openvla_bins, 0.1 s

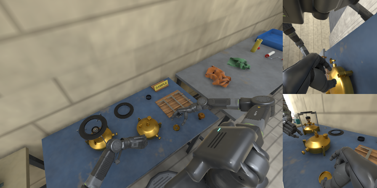R 266 203 977, -35 92 20, -86 -40 32, 42, tips 15 7 124, 15 86 126, 6 44 74, -10 41 66, -22 39 60. L 7 300 866, 28 -3 96, -95 -14 28, 15, tips 15 -26 125, 15 -68 125, 7 -43 74, -10 -40 66, -22 -39 60. Base. Camera 939, -5 -67 -74

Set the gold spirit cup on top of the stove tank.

133 130 131 125 135 134 114 128 128 128 128 128 128 128 128 128 128 128 128 128 128 128 128 128 128 128 128 128 40 128 128 128 128 128 128 128 128 128 128 128 128 128 128 128 128 128 128
